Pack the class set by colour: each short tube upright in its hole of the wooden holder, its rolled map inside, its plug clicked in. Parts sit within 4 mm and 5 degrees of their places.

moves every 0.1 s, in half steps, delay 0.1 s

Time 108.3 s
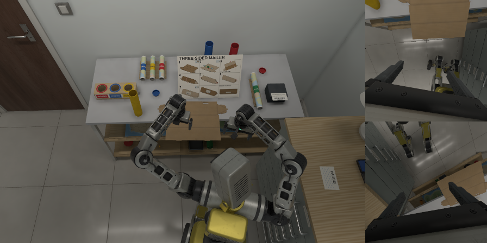C560 R570790396500600500404500526110e618753346 L498797413500600500596500473110e459766358

hold
R500498500 L500498500
R500490500e500490500 L500490500e500490500
R500480500e500478500 L500480500e500478500
R500470500e500468500 L500470500e500470500
R500462500e500464500 L500462500e500464500
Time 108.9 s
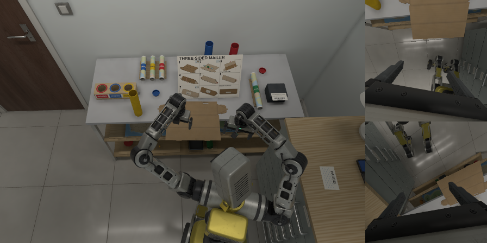C560 R570787396500600500404500526110e618749345 L498794413500600500596500473110e459762358

R500454500e499460502 L500456500e503458500
R500450500e497460500 L500450500e503456500
R500454500e497460500 L500452500e503458500
R500458500e500460500 L500458500e500460500
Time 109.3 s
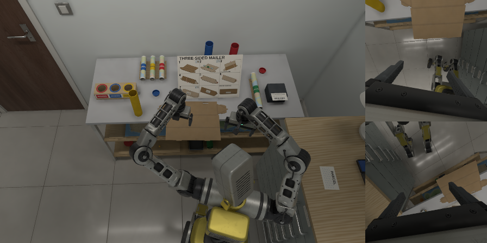C560 R570776396500600500404500526110e618740346 L498783413500600500596500473110e460753358

R500460500e500460500 L500462500e500460500
R500464500e500460500 L500464500e498462499
R500462500e500460500 L500462500e500460500
R500458500e500460500 L500458500e500460500
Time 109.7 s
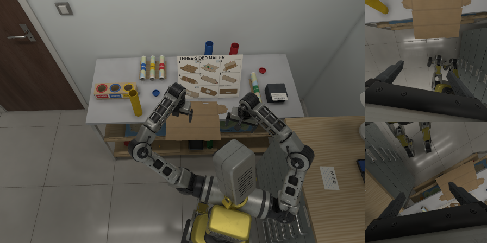C560 R570768396500600500404500526110e618731346 L498774413500600500596500473110e460744358

R500460500e500460500 L500460500e500460500
R500464500e502460501 L500464500e500462500
R500462500e500460500 L500462500e500460500
R500460500e500460500 L500458500e500460500
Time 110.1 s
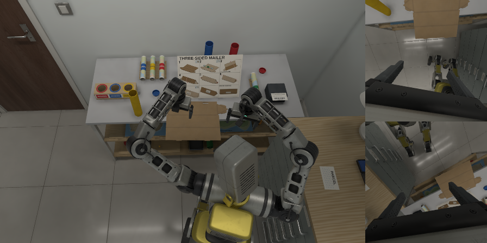C560 R570759396500600500404500526110e618722346 L498765413500600500596500473110e460735358

R500462500e500460500 L500460500e500460500
R500462500e500460500 L500462500e500460500
R500460500e500460500 L500462500e500460500
R500458500e500460500 L500460500e500460500
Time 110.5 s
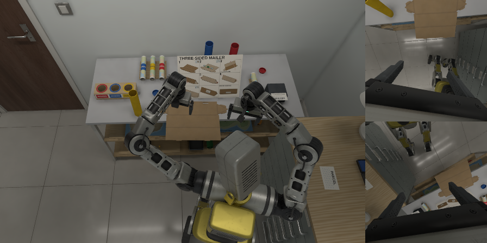C560 R570750396500600500404500526110e618713346 L498756413500600500596500473110e460726358

R500462500e500460500 L500462500e500460500
R500462500e500460500 L500460500e500460500
R500460500e500460500 L500460500e500460500
R500460500e500460500 L500462500e499462502
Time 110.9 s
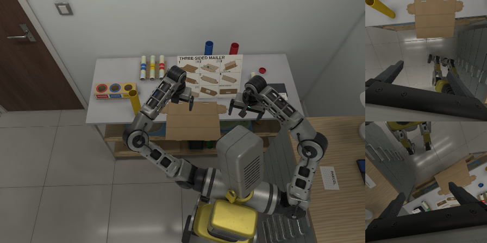C560 R570741396500600500404500526110e618704346 L498747413500600500596500473110e460717358

R500464500e503460500 L500464500e497462500
R500470500e504460501 L500470500e496464499
R500480500e503470500 L500480500e496474499
R500490500e501484498 L500490500e497488500
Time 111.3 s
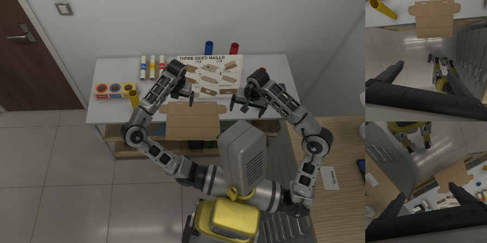C560 R570733396500600500404500526110e618696346 L498740413500600500596500473110e459709358

hold
hold
hold
hold
B501500502
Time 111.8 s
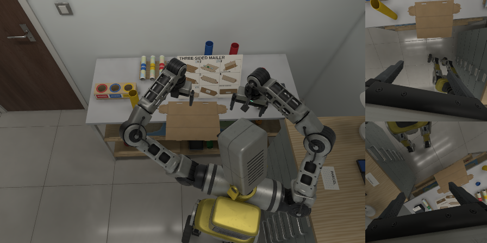C560 R570733396500600500404500526110e618695345 L498739413500600500596500473110e459709358

B503500508
B507500516
B511500524
L499500502 B514500532
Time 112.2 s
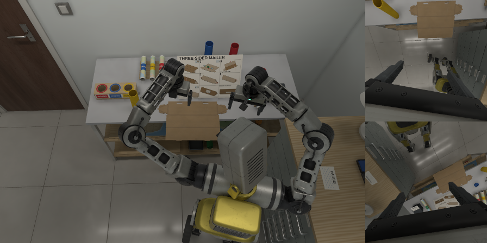C560 R567733399500600500402500522110e617695351 L494739413500600500597500478110e458709356

R499500502 B517501540
L498500499 B520501546
B523501552
B525501558
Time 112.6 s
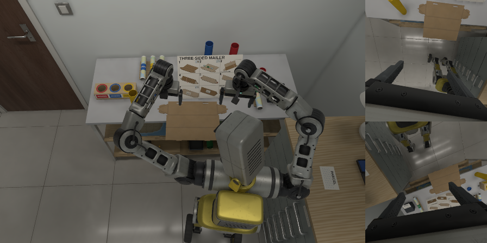C560 R556733408500600500400500508110e613695367 L482739411500600500600500492110e454709350

B527502564
L498500499 B529502569
R497500500 B531502573
B533502575
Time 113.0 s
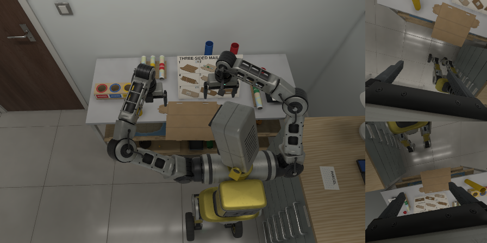C560 R538733418500600500401500487110e602695390 L465739405500600500599500513110e450709339

B534503578
B534503580
B535502581
L498500499 B535502580
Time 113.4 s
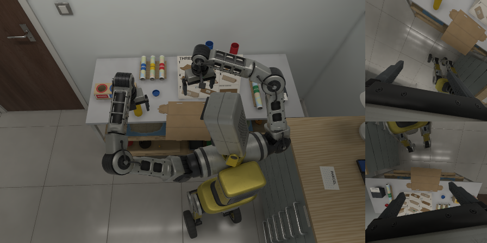C560 R514733424500600500407500463110e583695413 L447740395500600500593500537110e449709327

B534503580
B533503578
B533502576
B532502573
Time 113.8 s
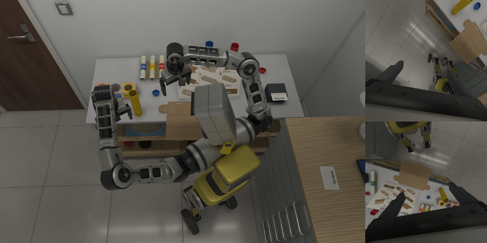C560 R491733425500600500419500442110e560695431 L432740380500600500581500558110e451709314

B530502570
B528502565
B525501559
B523501553
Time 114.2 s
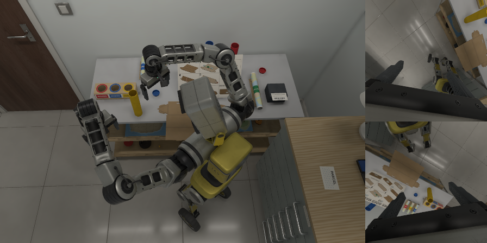C560 R471733421500600500432500426110e538695441 L423740365500600500568500573110e454709305

B520501548
B518501541
L500500500 B515501533
R502500501 B511500526
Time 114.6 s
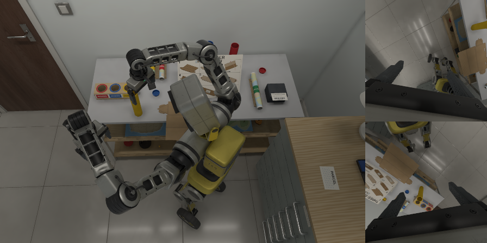C560 R459733416500600500443500418110e523695445 L418740355500600500558500582110e458709299

B507500518
L502498501 B504500510
hold
hold
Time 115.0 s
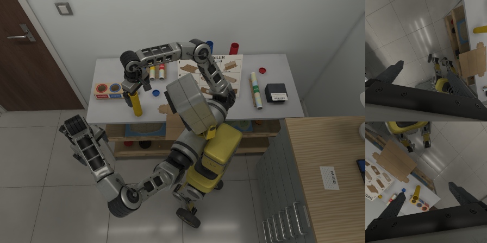C560 R456733415500600500446500416110e519695446 L418739352500600500555500584110e459709298

hold
hold
hold
R496510509500502500500
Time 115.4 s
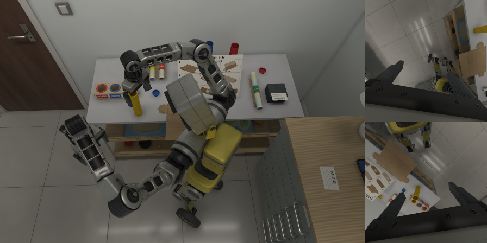C560 R456733415500600500446500416110e519695446 L418739352500600500555500584110e459709298

R492522519500504500500
R484540536500506500500
R478556551502510501500
R475566563502512501500e496514537
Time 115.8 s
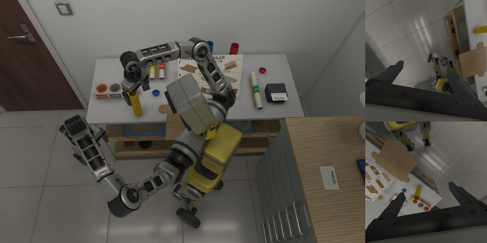C560 R453741423500600501441500419110e518697451 L418739352500600500555500584110e459709298

R471572568500512503500e493516537
R470576570500512503500e489520539
R470576570502514501500e484524536
R472576571502514501500e483526534
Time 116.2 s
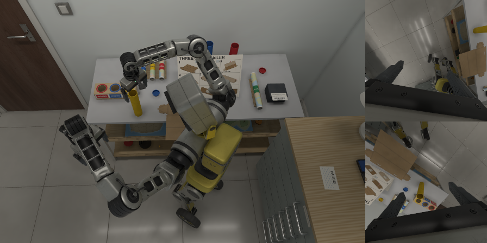C560 R446758438499600501433500425110e516702460 L418739352500600500555500584110e459709298

R472576571502512501500
R473574572502512501500e479542547
R475572576500514503500e482552556
R479570581500516503500e486552554
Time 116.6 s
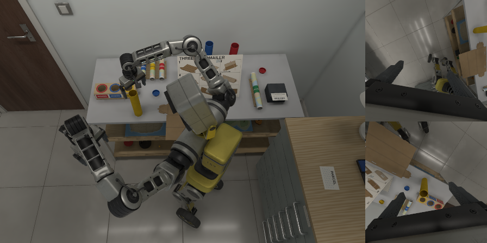C560 R440775454498600502426500432110e511711470 L418739352500600500555500584110e459709298

R482566583502516501500e490554549
R487562584502516501500e494554547
R492558587502514501500e500548542
R498554592503516502500e504548542
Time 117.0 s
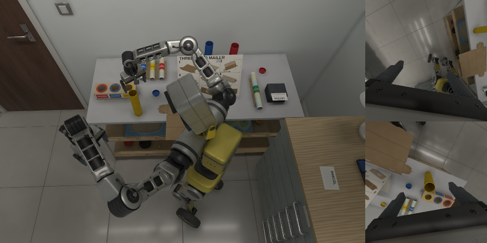C560 R437789473498600503419500442110e509723480 L418739352500600500555500584110e459709298

R503550596503516502500
R509542597502516501500e512546538
R514536598502516501500e516544536
R520530600502518501500
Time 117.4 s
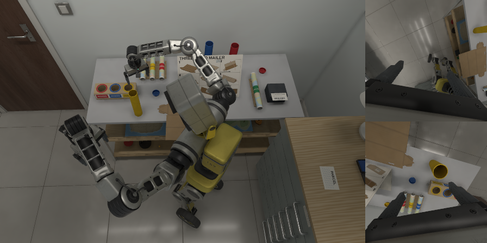C560 R439799495497600504412500452110e512733489 L418739352500600500555500584110e459709298

R526524602502518501500
R531518601503516502500
R538516598503516502500e527528527
R545514596502516501500e526530526
